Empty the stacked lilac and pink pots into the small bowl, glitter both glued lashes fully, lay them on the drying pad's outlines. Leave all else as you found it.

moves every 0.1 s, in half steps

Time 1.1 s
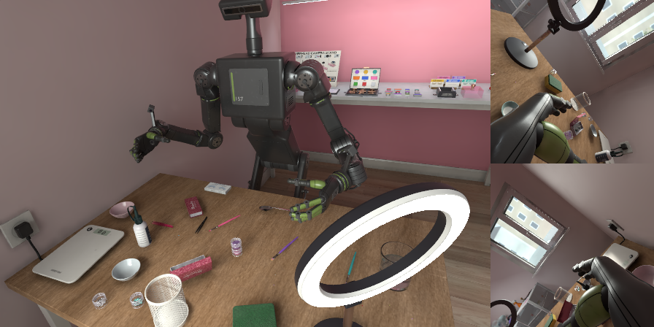C526 R407593489560498420420505440096t515488623i521606624m504606625r487607622l472604602e447629589 L524613425400500507507479598096t515512623i521394624m504394625r487393622l472396602e588622519

L500498500
B501499505
B504498518
B507497535
R496500498 B510495550
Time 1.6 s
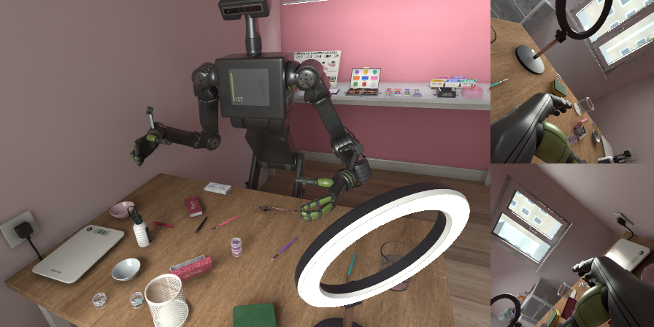C526 R410593483564498423423504436096t515488623i521606624m504606625r487607622l472604602e444629585 L531613425400500501501479598096t515512623i521394624m504394625r487393622l472396602e589622522

B512494560
B514493565
B513494563
L498500499 B512495557
B509496545
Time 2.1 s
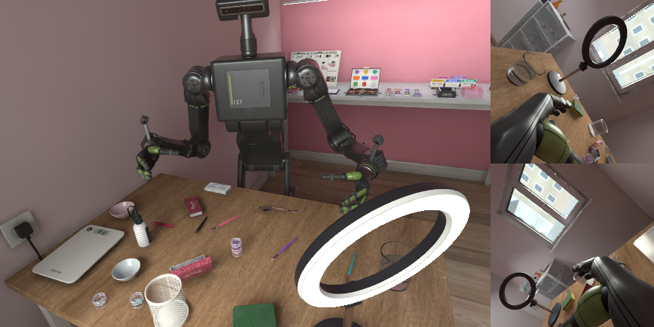C526 R426594454581498442442505419096t515488623i521606624m504606625r487607622l472604602e435629564 L557613429403500477477479595096t515512623i521394624m504394625r487393622l472396602e590622537

B506497530
B503498513
hold
hold
hold
